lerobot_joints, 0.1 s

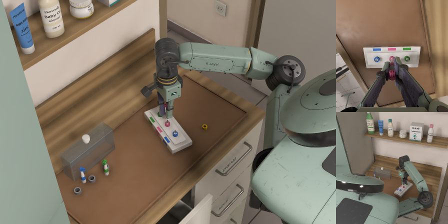R joints 66 105 -72 108 -69 102 -23, 661 -70 104, 0 0 -100, 94 -35 0, 10. Torso joints 617. Base. Camera -41 720 1260, 45 -51 -74, -75 -66 0
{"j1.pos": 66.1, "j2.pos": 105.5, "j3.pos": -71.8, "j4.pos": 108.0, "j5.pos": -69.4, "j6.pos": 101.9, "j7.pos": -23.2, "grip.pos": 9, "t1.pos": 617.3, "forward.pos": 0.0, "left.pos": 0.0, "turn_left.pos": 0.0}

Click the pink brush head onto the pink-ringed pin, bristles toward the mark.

{"j1.pos": 66.2, "j2.pos": 104.8, "j3.pos": -72.4, "j4.pos": 108.7, "j5.pos": -70.2, "j6.pos": 101.4, "j7.pos": -23.4, "grip.pos": 0, "t1.pos": 617.3, "forward.pos": -0.1, "left.pos": -0.1, "turn_left.pos": 0.0}
